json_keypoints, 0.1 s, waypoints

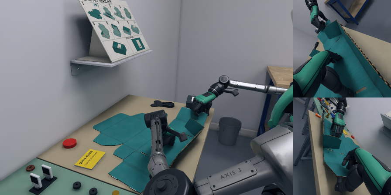R 495 -228 51, 10 25 -96, 33 90 27, 20, tips 16 18 107, 18 61 108, 7 44 74, -10 40 66, -22 39 60. L 487 65 14, 20 1 -98, -10 99 -1, 96, tips 15 11 122, 21 -104 125, 4 -104 125, -13 -105 122, -28 -102 104. Base. Camera 66 636 521, 63 -69 -37, -74 -68 1
{"right": {"points": [482.4, -258.9, 166.3, 488.1, -246.5, 45.4, 501.2, -210.4, 56.3], "thumb": [15.6, 17.8, 106.7], "index": [17.9, 61.5, 107.8], "middle": [6.6, 44.0, 74.4], "ring": [-9.8, 40.1, 66.0], "little": [-21.5, 39.5, 59.9]}, "left": {"points": [462.5, 63.8, 132.0, 480.6, 122.4, 13.7, 492.7, 7.0, 15.3], "thumb": [15.1, 11.4, 122.2], "index": [20.9, -103.8, 124.9], "middle": [4.1, -104.4, 125.1], "ring": [-12.5, -104.5, 122.0], "little": [-27.7, -102.0, 103.5]}, "base": [0.0, 0.0, 0.000]}

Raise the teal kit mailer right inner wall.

{"right": {"points": [484.6, -256.9, 161.7, 488.6, -247.7, 40.8, 500.5, -214.9, 49.0], "thumb": [15.8, 18.0, 106.5], "index": [18.7, 53.3, 107.9], "middle": [6.6, 44.0, 74.5], "ring": [-9.8, 40.2, 66.3], "little": [-21.3, 39.5, 59.5]}, "left": {"points": [462.3, 63.4, 116.2, 478.9, 123.8, -1.5, 490.3, 8.3, -1.9], "thumb": [18.9, 6.3, 123.2], "index": [21.7, -102.6, 125.6], "middle": [5.3, -107.8, 126.4], "ring": [-12.5, -104.7, 121.9], "little": [-28.0, -104.1, 102.9]}, "base": [0.0, 0.2, 0.001]}
